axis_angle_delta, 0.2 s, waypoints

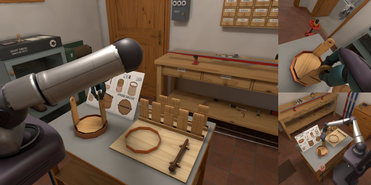R 519 144 210, -1 2 -100, -43 90 2, 2, tips 15 38 124, 24 55 126, 7 56 125, -10 43 56, -22 42 51. Base. Camera -75 -509 669, 74 49 -46, 54 -84 -3

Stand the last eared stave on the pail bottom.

position: -0.1 0.1 -0.3; rotation: 0.04 -0.25 0.97 0.8; gripper: 0.0; thumb: 0.2 0.9 -0.3; index: -0.1 -0.5 -0.2; middle: 0.0 -0.3 -0.2; ring: 0.0 0.0 0.0; little: 0.1 0.0 0.0
base: 0.0 0.0 0.0
